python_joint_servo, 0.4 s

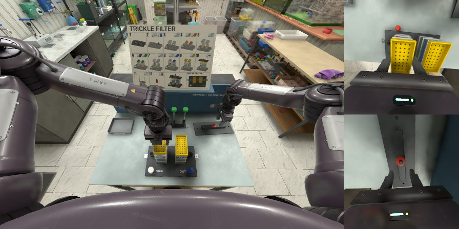R joints 92 38 -126 69 -58 13 32, 562 -318 91, 0 0 -100, 100 6 0, 44. L joints 107 22 -114 119 -67 6 5, 363 56 204, -1 1 -100, -1 -100 -1, 57. Torso joints 871. Base. Head 0 52. Camera 132 -2 725, 61 0 -79, 0 -100 0
right.servo_j([1.605, 0.656, -2.194, 1.203, -1.005, 0.226, 0.550])
right.gripper.move(0.044)
left.servo_j([1.871, 0.379, -1.996, 2.082, -1.174, 0.097, 0.087])
left.gripper.move(0.057)
torso.move(0.871)
base.move(0.000, 0.000, 0.000)
head.move(0.000, 0.909)

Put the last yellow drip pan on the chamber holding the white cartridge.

left.servo_j([1.871, 0.383, -1.999, 2.083, -1.173, 0.097, 0.082])
left.gripper.move(0.054)
head.move(-0.002, 0.909)
